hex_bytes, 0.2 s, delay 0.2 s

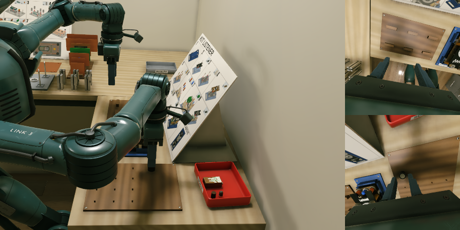R -18 547 800, 0 100 1, 9 1 -100, 30. L -169 453 1123, 0 100 0, 8 0 -100, 68. Base. Camera 584, 3 46 89, 100 -7 0

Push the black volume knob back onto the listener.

800802837800800800BA480080080080080080061E800800800
